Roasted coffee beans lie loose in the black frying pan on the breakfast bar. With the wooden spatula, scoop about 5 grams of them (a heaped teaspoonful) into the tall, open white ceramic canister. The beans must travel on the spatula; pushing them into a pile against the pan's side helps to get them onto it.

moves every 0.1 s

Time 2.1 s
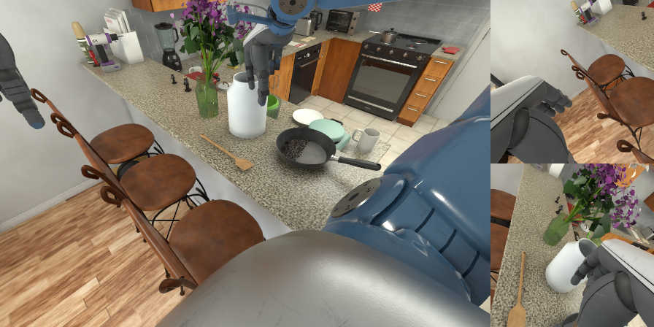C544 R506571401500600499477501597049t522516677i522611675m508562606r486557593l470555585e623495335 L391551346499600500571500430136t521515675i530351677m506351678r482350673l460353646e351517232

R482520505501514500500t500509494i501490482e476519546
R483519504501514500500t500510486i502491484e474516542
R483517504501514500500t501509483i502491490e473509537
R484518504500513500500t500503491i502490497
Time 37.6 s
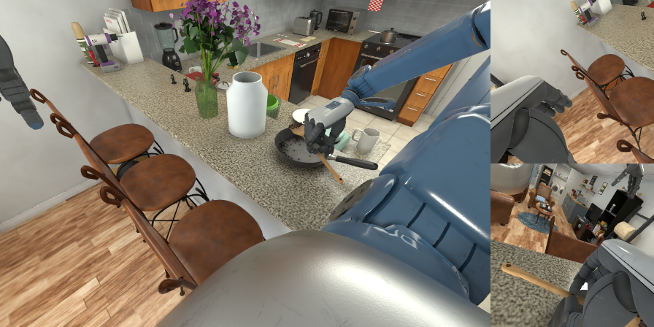C544 R561623391483595475410475464000t525555654i526581656m509564589r486561579l469559572e622503342 L390551346499600500571500430136t521515675i530351677m506351678r482350673l460353646e351517232

hold
hold
hold
R499497498
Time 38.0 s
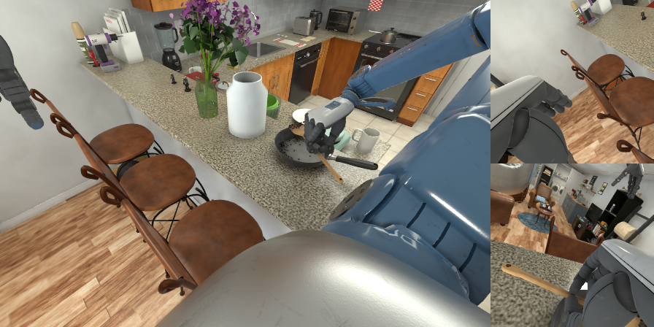C544 R561623391483595475410475464000t525555654i526581656m509564589r486561579l469559572e622503342 L390551346499600500571500430136t521515675i530351677m506351678r482350673l460353646e351517232

R497494498500501500500
R495491498500502500500
R493488499500502500500
R490484499500503500500
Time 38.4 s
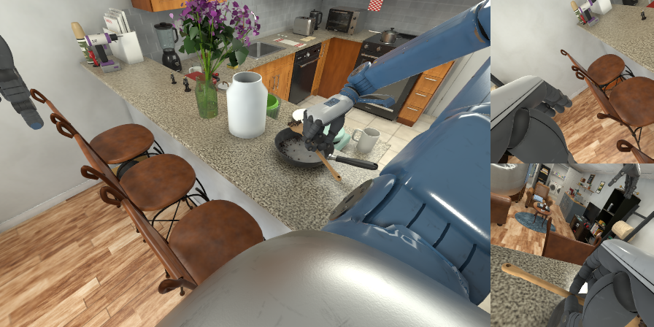C544 R558620392483595475409475467000t525555654i526581656m509564589r486561579l469559572e622501341 L390551346499600500571500430136t521515675i530351677m506351678r482350673l460353646e351517232

R487480499500504501500
R484476499500505501500
R482472500500505500500
R479468501500506500500
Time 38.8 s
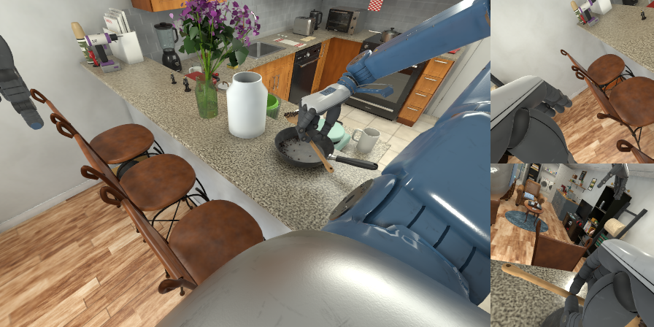C544 R551610392481595476407475473000t525555654i526581656m509564589r486561579l469559572e621496337 L390551346499600500571500430136t521515675i530351677m506351678r482350673l460353646e351517232

R477466500499507501500
R475464501499508501500
R474463502500508501500
R472464504500508501500
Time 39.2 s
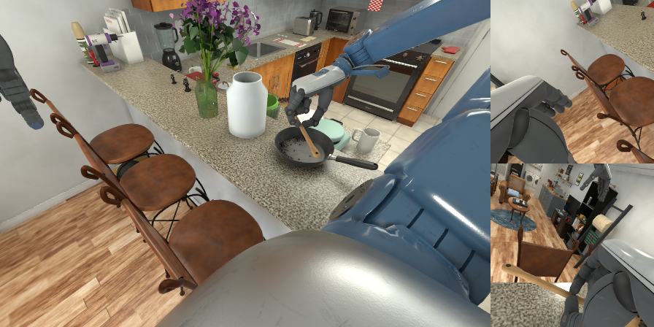C544 R541595394479595477405475483000t525555654i526581656m509564589r486561579l469559572e619488332 L390551346499600500571500430136t521515675i530351677m506351678r482350673l460353646e351517232

R471467507499508501500
R470471510499508501500
R468474513499508502500
R467479515499508502500
